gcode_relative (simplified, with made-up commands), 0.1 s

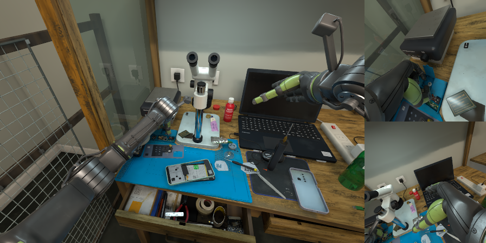R 549 -139 304, 45 62 -64, 80 -60 -1, 96, tips 15 -12 123, 21 106 124, 4 106 125, -13 107 122, -28 104 102. L 665 196 21, 10 -11 -99, -67 -74 2, 8, tips 17 -30 107, 19 -61 108, 6 -44 66, -10 -42 58, -22 -41 53. Camera 109 14 517, 78 14 -60, 18 -98 0

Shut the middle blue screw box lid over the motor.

T2 G91 G1 X-1.7 Y-0.2 Z6.0 A-0.5 B-1.5 C-3.1 S5.9
T2 M100 (middle) 0.0 -0.3 1.0
T2 M100 (ring) 0.5 1.4 1.8
